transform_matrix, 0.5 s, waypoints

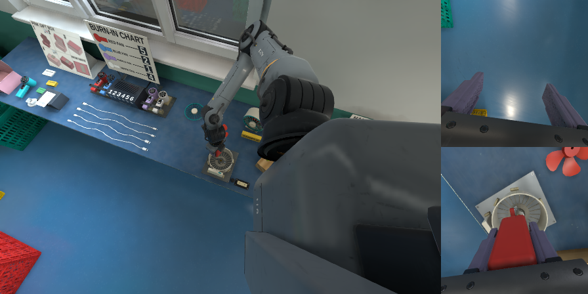R 209 -357 192, 2 0 -100, -58 -81 -1, 46. L 326 358 197, 13 -2 -99, -44 -90 -3, 94. Base. Head -86 69. Camera 164 -56 1014, 3 -36 -93, -100 -7 0
right matrix: 0.812 -0.584 0.017 0.209 -0.584 -0.812 -0.005 -0.357 0.017 -0.006 -1.000 0.192; gripper: 0.046
left matrix: 0.888 -0.441 0.128 0.326 -0.442 -0.897 -0.024 0.358 0.125 -0.035 -0.991 0.197; gripper: 0.094
base: 0.000 0.000 0.000
head: -1.499 1.200

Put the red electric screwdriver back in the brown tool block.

right matrix: 0.839 -0.544 0.017 0.209 -0.544 -0.839 -0.011 -0.356 0.020 0.000 -1.000 0.203; gripper: 0.037
left matrix: 0.888 -0.441 0.128 0.327 -0.442 -0.897 -0.024 0.359 0.125 -0.035 -0.991 0.198
